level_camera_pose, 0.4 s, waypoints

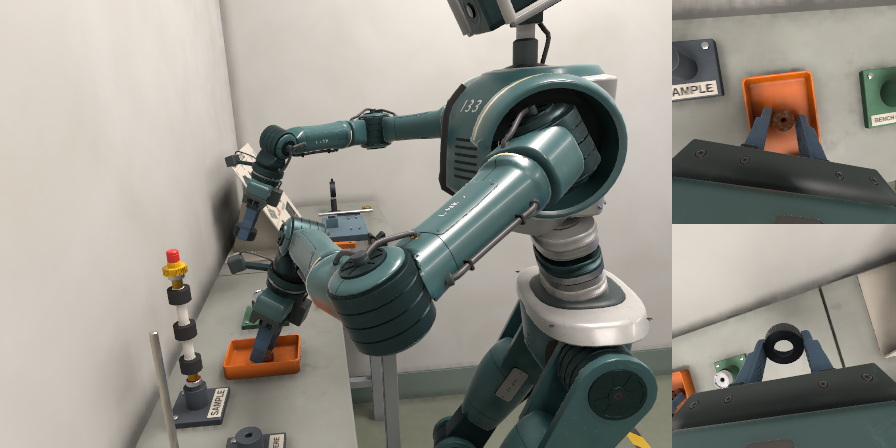R -222 307 1116, -43 90 -1, 5 3 100, 48. L -150 415 777, -40 91 13, 30 0 95, 35. Base. Camera 441, -2 26 96, 100 8 0
R445577529457590499505503600048 L462604444460591513530500595035 B500500500

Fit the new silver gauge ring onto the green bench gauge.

R445577529457590499505503600038 L462602444460591513530500595040
